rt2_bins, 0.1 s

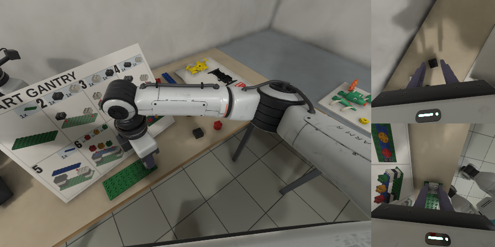R 376 91 827, 0 0 -100, -85 -53 0, 30. L 588 473 857, 16 -5 -99, -32 -95 0, 48. Base. Head -6 52. Camera 144 -8 1292, 62 -6 -78, -10 -100 0

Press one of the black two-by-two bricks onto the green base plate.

0 128 128 126 128 128 128 224 127 129 123 128 128 138 159 128 128 128 128 128
